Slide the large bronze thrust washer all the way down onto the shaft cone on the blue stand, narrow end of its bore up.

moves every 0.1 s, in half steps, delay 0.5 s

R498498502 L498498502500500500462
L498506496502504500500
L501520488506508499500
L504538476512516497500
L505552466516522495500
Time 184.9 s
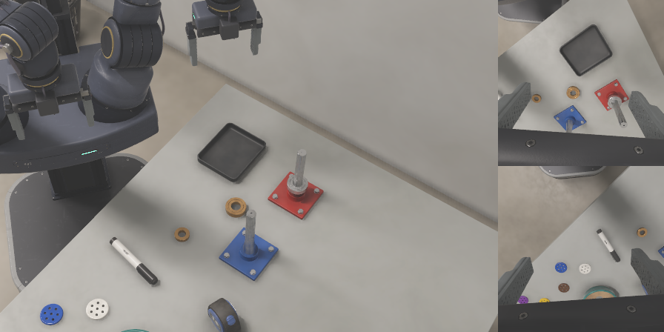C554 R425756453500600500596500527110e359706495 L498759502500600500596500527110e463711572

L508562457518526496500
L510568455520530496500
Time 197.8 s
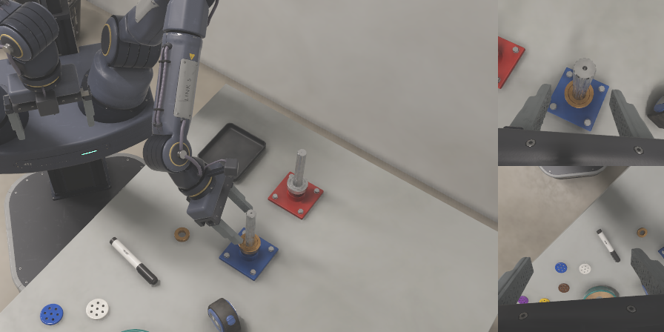C554 R425756454500600500596500527110e358706495 L508806437560578484475500403065e482718510

L494472503
L496486502
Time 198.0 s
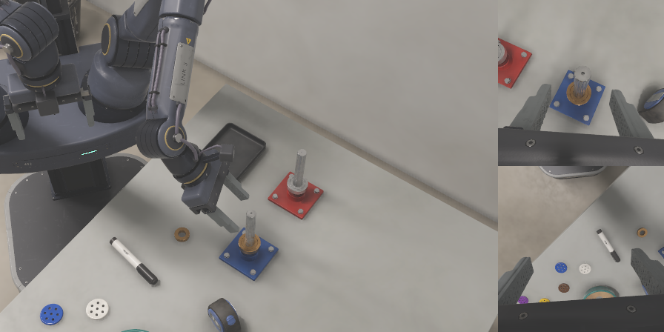C554 R425756454500600500596500527110e359706495 L506796437560579485476500403065e481715515

L498494502
hold
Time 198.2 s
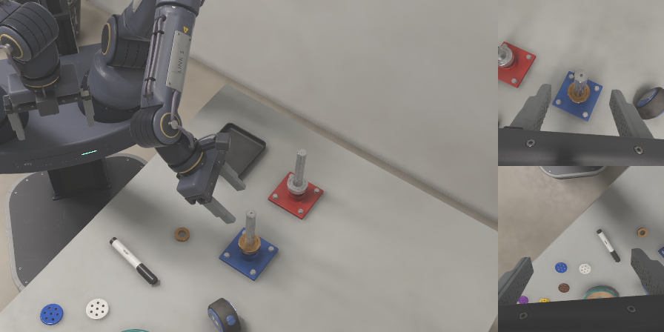C554 R425756453500600500596500527110e359706495 L505789438560579485476500403065e480714518

hold
hold
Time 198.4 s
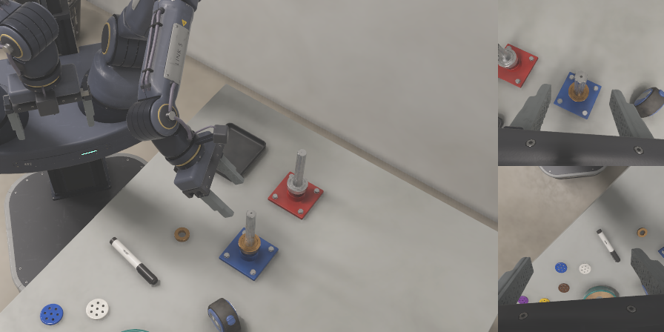C554 R425756453500600500596500527110e359706495 L504785438560579485476500403065e479713520

hold
hold
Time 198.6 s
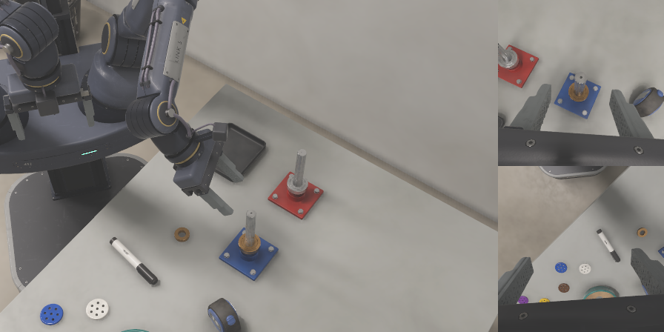C554 R425756453500600500596500527110e359706495 L504784438560579485475500403065e479713520

hold
hold
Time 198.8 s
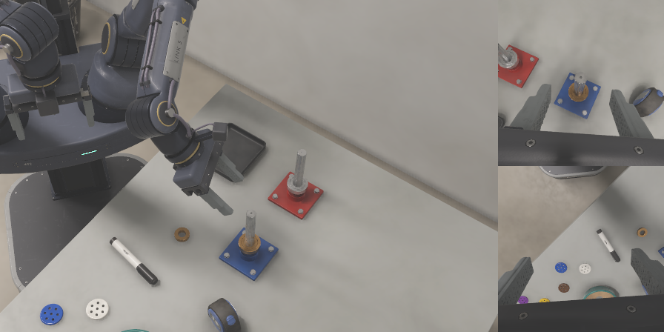C554 R425756453500600500596500527110e359706495 L504784438560579485475501403065e479713520

hold
hold
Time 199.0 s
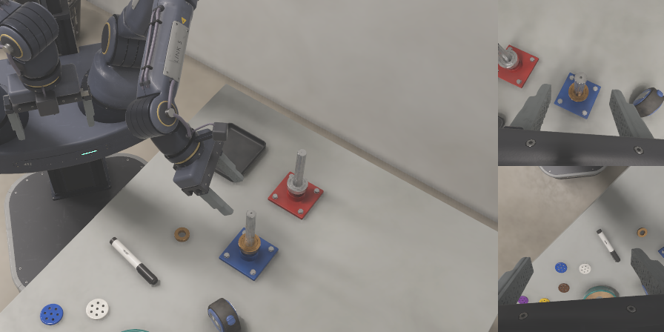C554 R425756453500600500596500527110e359706495 L504784438560579485475501403065e479713520

hold
hold
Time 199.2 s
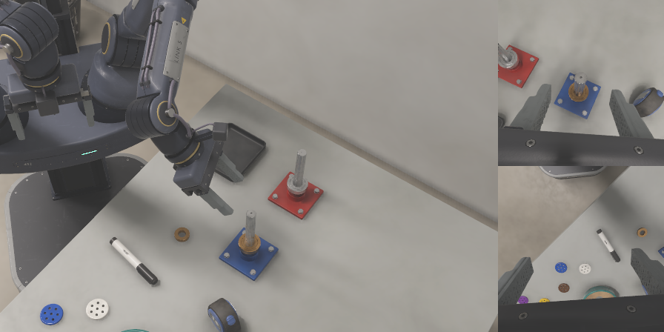C554 R425756453500600500596500527110e358706495 L504784438560579485476501403065e479713520

hold
hold
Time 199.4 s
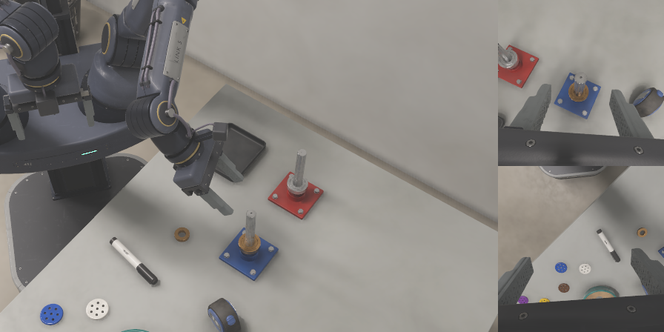C554 R425756453500600500596500527110e358706495 L504784438560579485476501403065e479713520

done
